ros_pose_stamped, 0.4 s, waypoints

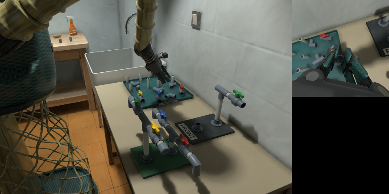R 745 -60 183, 57 3 -82, -42 -85 -33, 21. Base. Camera 278 -1031 653, 30 82 -48, 94 -35 -2
pose: {position: {x: 0.7447, y: -0.0597, z: 0.1827}, orientation: {x: -0.917, y: 0.260, z: -0.284, w: 0.099}}
gripper: {position: 0.0207}
base: {forward: 0.0000, left: 0.0000, turn_left: 0.000}

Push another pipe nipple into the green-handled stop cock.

pose: {position: {x: 0.7672, y: -0.2068, z: 0.1969}, orientation: {x: -0.877, y: 0.388, z: -0.181, w: 0.216}}
gripper: {position: 0.0000}
